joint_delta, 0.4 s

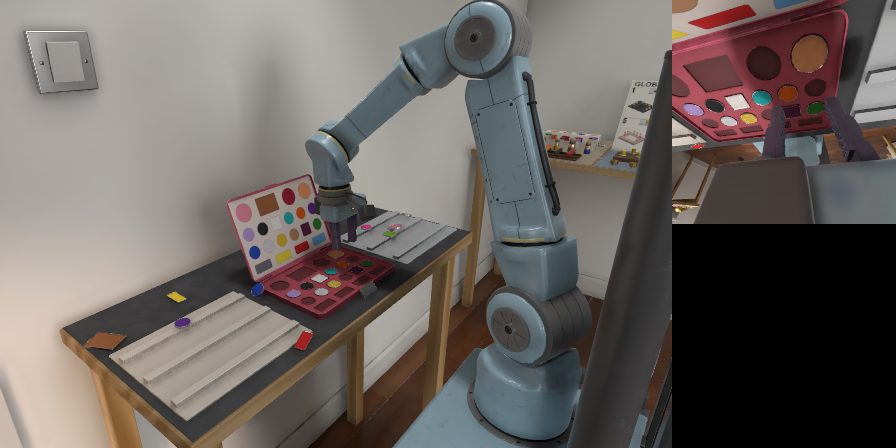R joints 20 15 22 117 -23 62 -12, 450 -10 57, -7 1 -100, 1 -100 -1, 41. Torso joints 320. Camera -72 631 441, 59 -71 -38, -77 -63 -1

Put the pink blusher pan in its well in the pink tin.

R574540455434456578361500
